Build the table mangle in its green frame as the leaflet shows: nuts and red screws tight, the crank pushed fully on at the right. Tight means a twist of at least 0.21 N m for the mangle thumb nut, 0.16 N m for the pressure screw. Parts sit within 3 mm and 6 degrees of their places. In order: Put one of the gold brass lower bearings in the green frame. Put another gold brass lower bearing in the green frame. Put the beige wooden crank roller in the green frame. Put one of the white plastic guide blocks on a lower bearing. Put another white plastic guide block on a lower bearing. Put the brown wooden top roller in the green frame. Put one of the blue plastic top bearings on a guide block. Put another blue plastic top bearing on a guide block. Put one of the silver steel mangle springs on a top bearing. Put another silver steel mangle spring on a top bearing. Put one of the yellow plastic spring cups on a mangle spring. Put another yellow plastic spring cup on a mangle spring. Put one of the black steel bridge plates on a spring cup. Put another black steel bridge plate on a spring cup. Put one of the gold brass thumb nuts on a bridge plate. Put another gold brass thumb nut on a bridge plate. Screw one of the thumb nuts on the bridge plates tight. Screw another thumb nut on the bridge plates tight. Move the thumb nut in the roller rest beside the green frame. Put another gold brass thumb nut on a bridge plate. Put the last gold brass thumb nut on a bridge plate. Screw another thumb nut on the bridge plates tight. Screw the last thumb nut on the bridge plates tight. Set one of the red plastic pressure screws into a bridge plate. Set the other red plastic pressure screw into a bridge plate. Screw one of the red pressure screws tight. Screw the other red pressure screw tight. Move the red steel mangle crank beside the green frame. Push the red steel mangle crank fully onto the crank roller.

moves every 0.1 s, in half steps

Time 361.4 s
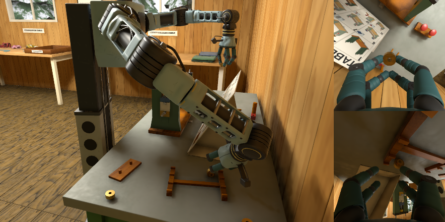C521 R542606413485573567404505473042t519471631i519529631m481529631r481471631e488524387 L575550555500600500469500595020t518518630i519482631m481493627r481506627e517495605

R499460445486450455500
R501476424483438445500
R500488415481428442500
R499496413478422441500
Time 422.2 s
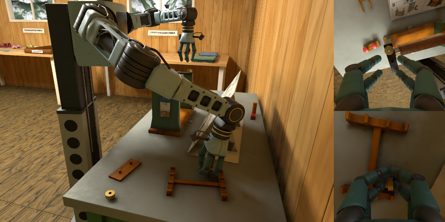C521 R531616416474597499494500600000t519492628i519505627m481512630r481487630e478528399 L526547571500600500445500417032t519524631i519476631m481477631r481524631e476497628

Rt500502499i500497498m500487494r500513494
Rt500495502i500507503m500497499r500504499
Rt500494502i500508503m500498499r500503499
Rt500495502
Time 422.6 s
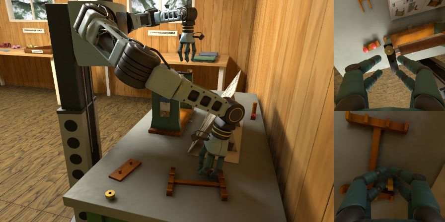C521 R531616416474597499494500600005t519488629i519510629m481513631r481487630e478528399 L526547571500600500445500417032t519524631i519476631m481477631r481524631e476497628

Rt500502499i500497499m500490496r500510496
Rt500509497i500488495m500483492r500517493
Ri500486494m500482492r500518492
Ri500490495m500482492r500517492
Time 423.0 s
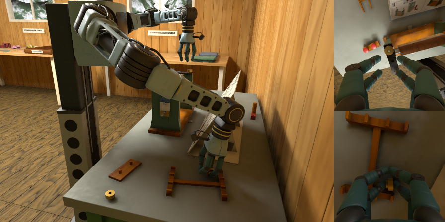C521 R531616416474597499494500600000t519492628i519504627m481512630r481488630e478528399 L526547571500600500445500417032t519524631i519476631m481477631r481524631e476497628

Rt500502499i500496498m500486494r500513494
Rt500495502i500507503m500496499r500503499
R499490498t500494502i500508503m500497499r500502499
R499470498
R496450500501492497500t500502499i500497498m500490496r500510496
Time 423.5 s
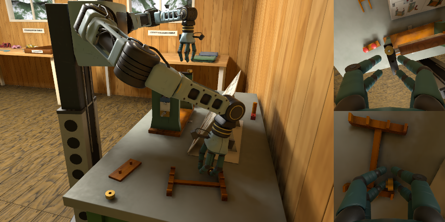C521 R531614416474597499495500600007t519487630i519511629m481513631r481486630e478527399 L526547571500600500445500417032t519524631i519476631m481477631r481524631e476497628

R490438506503478496500t500509496i500488494m500483492r500517492
R476442518504456495500t500510496i500486494m500482492r500518492
R454454537503434494500t500506498i500490496
R438470553503416494500t500502500i500497499m500486494r500513495
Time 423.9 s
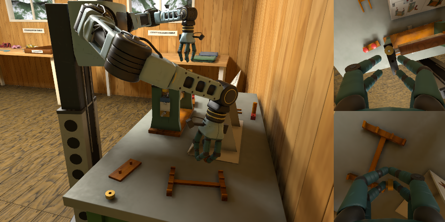C521 R526604420479598493468499595000t519492628i519504627m481512630r481488630e474522394 L526547571500600500445500417032t519524631i519476631m481477631r481524631e476497628

R428482564502406495500t500495502i500507503m500496499r500503499
R425490567500400496500t500494502i500508503m500497499r500502499
R425496567499398498500m500497499r500503499
R425502567497398499500t500502499i500497499m500490496r500510496
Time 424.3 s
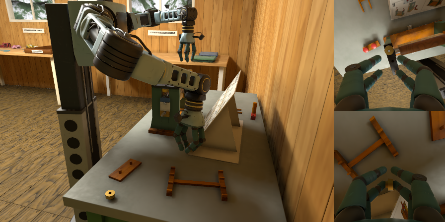C521 R514602431489598483421501561008t519487630i519511629m481513631r481486630e469520390 L526547571500600500445500417032t519524631i519476631m481477631r481524631e476497628

R424508568495400503500t500509496i500488494m500483492r500517492
R431520562493410504500t500510496i500486494m500482492r500518492
R445536549491424505500i500490495
R465552531493444504500t500502500i500497499m500487494r500513495e526524522
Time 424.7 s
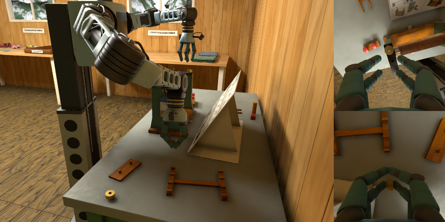C521 R504606441498597475401501514000t519493628i519504627m481512630r481487630e469523392 L526547571500600500445500417032t519524631i519476631m481477631r481524631e476497628

R481562515497466502500t500495502i500507502m500497498r500503499
R491560505t500494502i500508503m500498499
R495550498r500503499
R496534497t500502499i500497499m500490496r500510496
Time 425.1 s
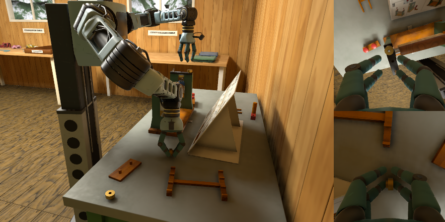C521 R503614442499596474400500503007t519487630i519511629m481513630r481487630e472527395 L526547571500600500445500417032t519524631i519476631m481477631r481524631e476496628

Rt500509497i500488495m500483493r500517493
R499508498500500500500t500510496i500486494m500482492r500518492
Rt500506497i500490495
Rt500502499i500496498m500486494r500513494
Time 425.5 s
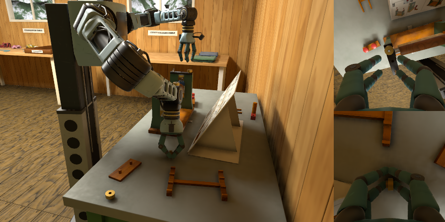C521 R503616442499596474400500503000t519493628i519505627m481512630r481488630e472528395 L526547571500600500445500417032t519524631i519476631m481477631r481524631e476496628

R497502499t500494502i500507502m500496499r500503499
Rt500494502i500508503m500497499r500502499
hold
Rt500501500i500499500m500492497r500508497
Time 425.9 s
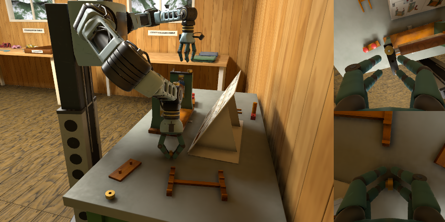C521 R503616442499596474400500503008t519487630i519511629m481513630r481486630e472528395 L526547571500600500445500417032t519524631i519476631m481477631r481524631e476496628

Rt500507498i500490496m500485494r500515494
Rt500510497i500486494m500482492r500518492
Rt500507497
Rt500502499i500496498m500487494r500514494
Rt500499500i500500499m500490496r500511496
R499500498t500491502i500509502m500500499r500501499
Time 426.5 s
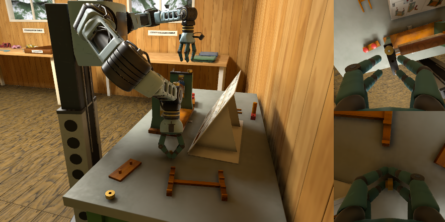C521 R503616442499596474400500503000t519492628i519505627m481512630r481487630e472528395 L526547571500600500445500417032t519524631i519476631m481477631r481524631e476496628

Rt500482503i500520504m500512501r500489501
Rt500480503i500524504m500517501r500484501
R499488498t500486501i500518502m500517500r500483500
R499468498i500510501m500510500r500490500
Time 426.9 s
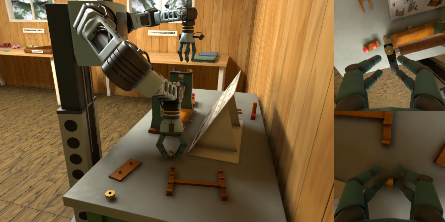C521 R503616442499596474400500503036t519473631i519525631m481525631r481475631e472527395 L526547571500600500445500417032t519524631i519476631m481477631r481524631e476496628

R498454497503512496500m500504500r500496500
R496458497508534489500
R495468498512560480500
R491478500516582475500
